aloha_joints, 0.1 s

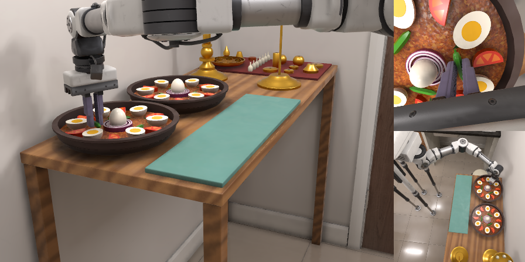R joints -46 90 99 74 -93 -82 -6, 845 101 58, 0 0 -100, 37 93 0, 11. Torso joints 677. Base. Camera 75 839 411, 52 -78 -35, -84 -54 -2
[-0.806, 1.577, 1.731, 1.294, -1.624, -1.422, -0.108, 0.10, 0.677, 0.000, 0.000, 0.000]

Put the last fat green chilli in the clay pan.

[-0.802, 1.558, 1.739, 1.288, -1.608, -1.409, -0.109, 0.09, 0.677, 0.000, 0.000, 0.000]
